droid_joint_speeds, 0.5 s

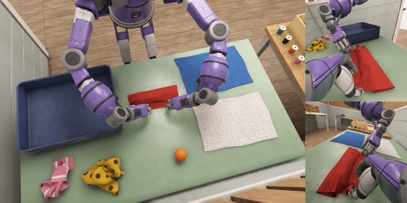R joints 107 30 -97 60 130 -73 -60, 522 -105 47, -38 0 -93, 8 100 -3, 47, tips 15 16 124, 21 78 125, 4 78 126, -13 78 122. L joints 106 27 -96 56 130 -74 -61, 526 91 42, -38 0 -92, -6 100 3, 47, tips 15 -15 124, 21 -78 125, 4 -78 125, -12 -78 122. Torso joints 405. Base. Camera 883 -133 1040, -36 10 -93, 25 97 1

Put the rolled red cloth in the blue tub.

[0.28, 0.42, -0.19, 0.88, -0.44, 0.78, 0.64, 0.51, 0.000, 0.000, 0.000, 0.000, 0.000, 0.000, 0.000, 0.000, 0.000, 0.000, 0.000, 0.000, 0.21, 0.43, -0.09, 0.86, -0.41, 0.69, 0.53, 0.50, 0.000, 0.000, 0.000, 0.000, 0.000, 0.000, 0.000, 0.000, 0.000, 0.000, 0.000, 0.000, 0.003, 0.000, 0.000, 0.000]
